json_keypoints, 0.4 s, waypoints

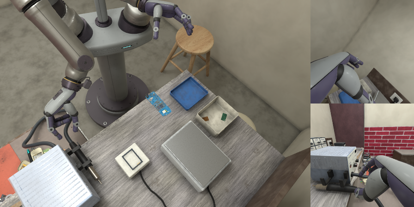R 575 -242 70, 62 -1 -78, 21 -96 17, 17, tips 16 24 137, 25 78 138, 5 36 98, -11 31 88. L 389 197 244, 97 -5 -23, -8 -99 -12, 106, tips 17 12 136, 28 -115 137, 6 -116 138, -18 -116 134. Camera 908 -76 781, -43 20 -88, 32 95 6
{"right": {"points": [500.0, -241.4, 163.8, 571.0, -224.5, 66.8, 578.6, -259.9, 73.1], "thumb": [16.3, 23.8, 137.1], "index": [24.9, 78.1, 138.3], "middle": [5.5, 36.1, 98.5], "ring": [-10.9, 30.6, 88.3]}, "left": {"points": [272.7, 203.2, 271.8, 384.3, 135.3, 236.3, 394.2, 259.5, 251.8], "thumb": [16.5, 12.1, 135.8], "index": [28.4, -114.9, 137.3], "middle": [5.5, -115.6, 137.8], "ring": [-17.6, -116.1, 133.8]}}

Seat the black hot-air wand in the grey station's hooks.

{"right": {"points": [517.4, -245.1, 106.6, 588.2, -227.6, 9.5, 596.1, -263.0, 15.8], "thumb": [16.8, 24.6, 136.9], "index": [24.6, 78.1, 138.6], "middle": [5.5, 35.6, 98.5], "ring": [-10.9, 29.8, 88.1]}, "left": {"points": [272.7, 203.1, 271.8, 384.4, 135.2, 236.2, 394.2, 259.5, 251.8]}}
